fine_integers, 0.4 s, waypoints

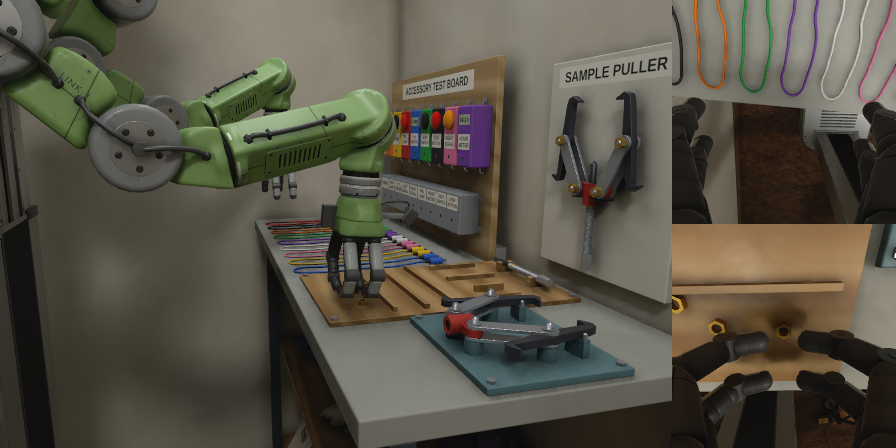R 397 -142 16, -8 1 -100, -7 -100 0, 21, tips 18 -18 131, 18 18 131, -18 18 130, -18 -18 131. L 393 355 119, 0 0 -100, 0 -100 0, 126, tips 18 74 147, 18 -74 147, -18 -74 147, -18 74 147. Base. Camera 153 -828 259, 30 94 -18, 95 -31 -1
39733,-14211,1556,-31322,1085,1299,2057,1846,-1819,13100,1842,1837,13082,-1842,1757,13046,-1842,-1775,13073,39320,35529,11876,-31412,2,27,12610,1842,7400,14657,1842,-7408,14653,-1842,-7409,14653,-1842,7407,14654,0,0,0

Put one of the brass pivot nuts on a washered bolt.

39691,-14200,-156,-31292,1139,1329,2046,1846,-1813,13100,1842,1844,13079,-1842,1782,13059,-1842,-1801,13086,39337,35541,11865,-31409,1,11,12610,1842,7400,14657,1842,-7408,14653,-1842,-7409,14653,-1842,7407,14654,4,9,0
